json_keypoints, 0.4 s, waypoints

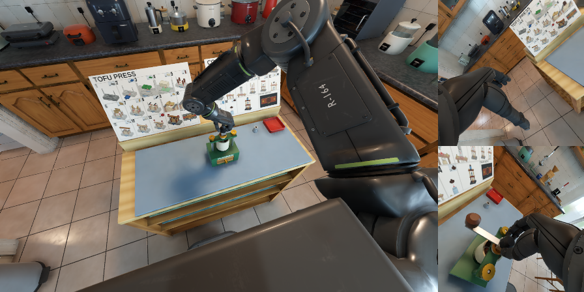R 515 -160 1003, 0 0 -100, -7 -100 0, 22, tips 12 21 105, 20 57 106, 5 55 106, -8 33 55, -18 32 50. L 325 489 1186, 0 0 -100, -100 0 0, 81, tips 13 10 103, 18 -89 104, 3 -89 105, -11 -90 102, -24 -88 86. Base. Head -17 54. Camera 122 -20 1464, 56 -17 -81, -29 -96 0
{"right": {"points": [515.8, -160.0, 1123.4, 516.7, -139.1, 1003.3, 513.9, -181.5, 1003.4], "thumb": [12.4, 20.9, 105.2], "index": [19.8, 56.6, 105.7], "middle": [5.0, 55.2, 106.2], "ring": [-8.4, 33.4, 55.5], "little": [-17.9, 32.4, 50.4]}, "left": {"points": [325.4, 488.8, 1306.1, 274.8, 488.6, 1186.2, 375.4, 488.6, 1186.0], "thumb": [12.6, 10.3, 103.3], "index": [17.8, -89.0, 104.3], "middle": [3.4, -89.5, 105.3], "ring": [-10.6, -90.1, 102.1], "little": [-23.7, -87.8, 85.8]}, "base": [0.0, 0.0, 0.000], "head": [-0.299, 0.949]}

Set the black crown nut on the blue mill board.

{"right": {"points": [516.0, -159.7, 1123.5, 508.3, -150.1, 1003.4, 523.2, -171.1, 1003.6], "thumb": [13.5, 35.5, 101.7], "index": [19.2, 48.3, 103.6], "middle": [5.0, 50.2, 103.2], "ring": [-8.4, 33.4, 52.5], "little": [-16.9, 33.0, 46.9]}, "left": {"points": [325.8, 489.2, 1305.8, 275.3, 489.0, 1185.9, 375.9, 488.9, 1185.7]}}
